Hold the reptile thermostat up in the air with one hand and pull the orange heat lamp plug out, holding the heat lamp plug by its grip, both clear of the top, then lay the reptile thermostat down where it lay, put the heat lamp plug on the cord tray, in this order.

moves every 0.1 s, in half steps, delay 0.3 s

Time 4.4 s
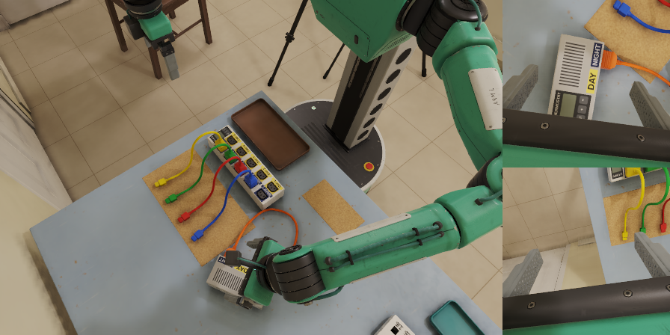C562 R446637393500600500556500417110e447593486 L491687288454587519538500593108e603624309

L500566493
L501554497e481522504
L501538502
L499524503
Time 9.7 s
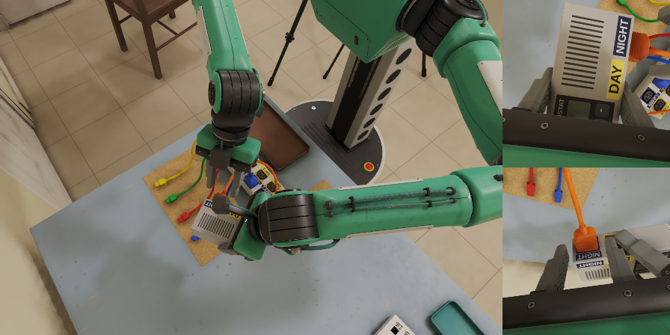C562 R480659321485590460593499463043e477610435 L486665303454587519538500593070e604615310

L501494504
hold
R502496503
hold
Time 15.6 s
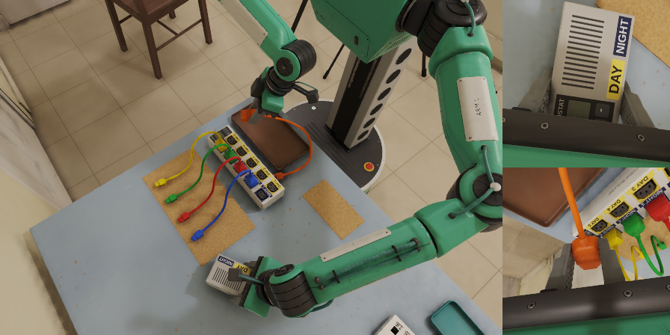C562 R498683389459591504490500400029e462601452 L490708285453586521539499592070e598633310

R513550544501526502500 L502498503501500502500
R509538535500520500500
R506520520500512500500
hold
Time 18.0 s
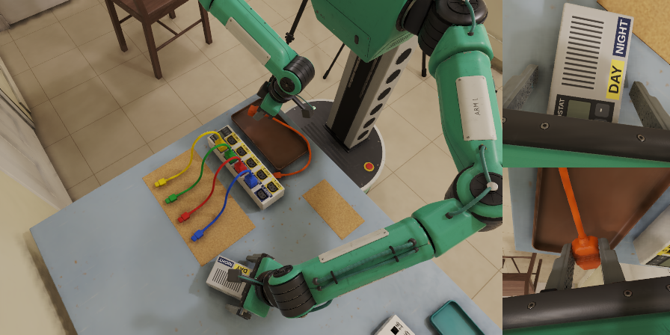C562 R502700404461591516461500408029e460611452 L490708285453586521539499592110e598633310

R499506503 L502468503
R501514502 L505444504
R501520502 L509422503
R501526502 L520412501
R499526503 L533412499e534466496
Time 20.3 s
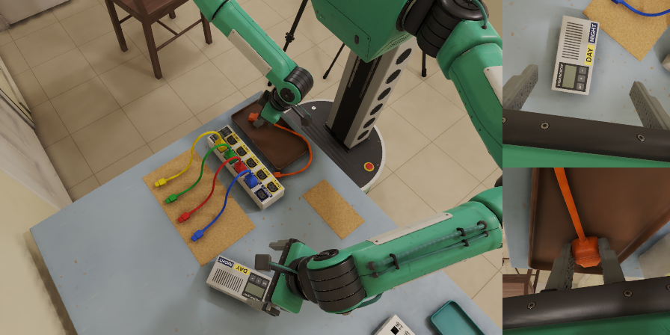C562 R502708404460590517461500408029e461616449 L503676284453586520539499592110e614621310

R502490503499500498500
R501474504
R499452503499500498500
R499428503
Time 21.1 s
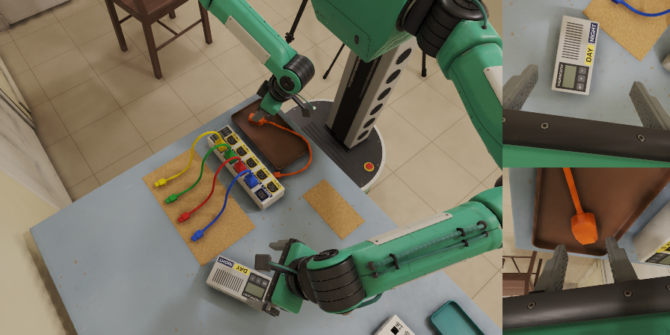C562 R502694404461591516461500408046e460608453 L503676284453586521539499592110e614621310

R501450504
R501476502
hold
R499498503
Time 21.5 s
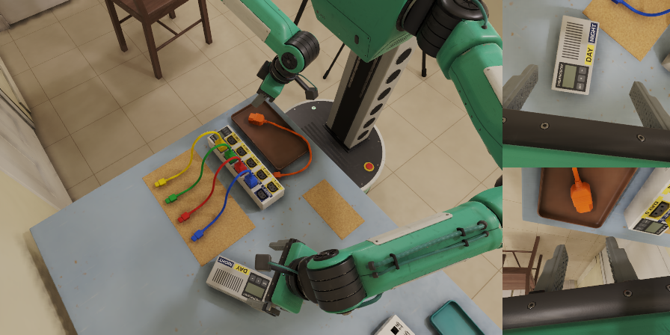C562 R501680404461591516461500408046e459599456 L503676284453586521539499592110e614621310

hold
hold
hold
hold
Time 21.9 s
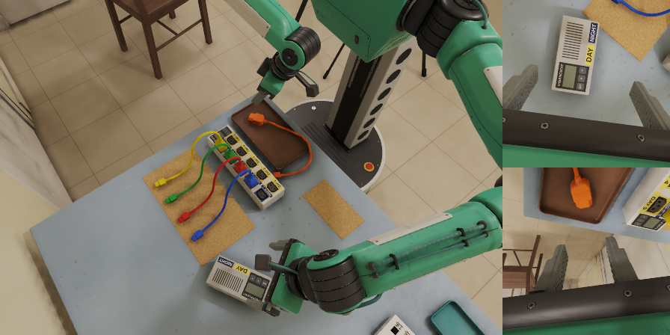C562 R501679404461591516461500408046e459599457 L503676284453586521539499592110e614621310

hold
hold
hold
hold
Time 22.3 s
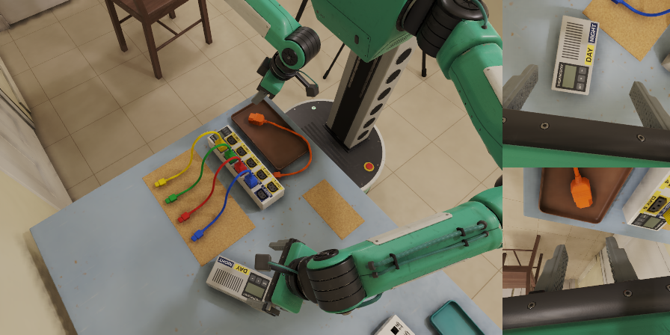C562 R501679404461591516461500408046e459599456 L503676284453586521539499592110e614621310

hold
hold
hold
hold
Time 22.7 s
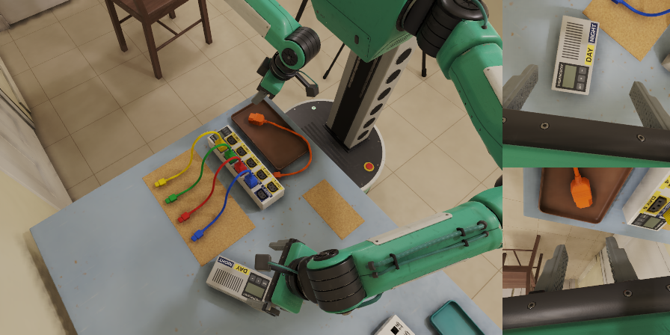C562 R501679404461591516461500408046e459599456 L503676284453586520539499592110e614621310

done
